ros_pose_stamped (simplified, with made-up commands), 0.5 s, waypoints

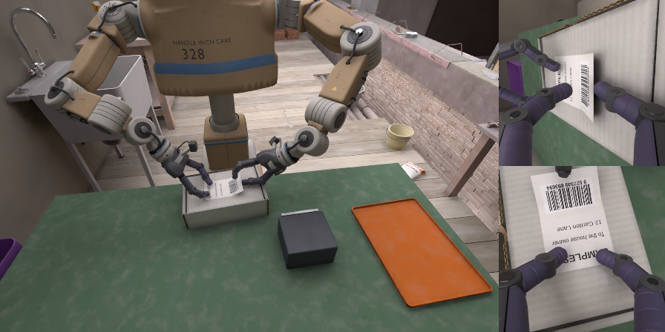R 416 -55 88, 11 58 -81, 99 -15 3, 29, tips 0 -23 146, 0 22 147. L 408 47 101, -20 -76 -61, -5 63 -77, 21, tips 0 21 146, 0 -17 146. Base. Camera 940 49 615, -75 3 -66, 9 99 -5
right_pose: {position: {x: 0.4160, y: -0.0549, z: 0.0877}, orientation: {x: -0.717, y: -0.624, z: -0.243, w: 0.192}}
right_gripper: {position: 0.0289}
right_thumb: {thumb_x: 0.0000, thumb_y: -0.0232, thumb_z: 0.1461}
right_index: {index_x: 0.0000, index_y: 0.0223, index_z: 0.1465}
left_pose: {position: {x: 0.4081, y: 0.0466, z: 0.1010}, orientation: {x: -0.018, y: -0.898, z: 0.428, w: 0.100}}
left_gripper: {position: 0.0214}
left_thumb: {thumb_x: 0.0000, thumb_y: 0.0205, thumb_z: 0.1460}
left_index: {index_x: 0.0000, index_y: -0.0174, index_z: 0.1462}
base: {forward: 0.0000, left: 0.0000, turn_left: 0.000}

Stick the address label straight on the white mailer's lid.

right_pose: {position: {x: 0.4162, y: -0.0529, z: 0.0817}, orientation: {x: -0.720, y: -0.625, z: -0.239, w: 0.186}}
right_gripper: {position: 0.0342}
right_thumb: {thumb_x: 0.0000, thumb_y: -0.0228, thumb_z: 0.1459}
right_index: {index_x: 0.0000, index_y: 0.0273, index_z: 0.1482}
left_pose: {position: {x: 0.4008, y: 0.1215, z: 0.0770}, orientation: {x: -0.035, y: -0.808, z: 0.583, w: 0.081}}
left_gripper: {position: 0.0000}
left_thumb: {thumb_x: 0.0000, thumb_y: 0.0093, thumb_z: 0.1429}
left_index: {index_x: 0.0000, index_y: -0.0038, index_z: 0.1416}
base: {forward: 0.0000, left: -0.0001, turn_left: -0.001}
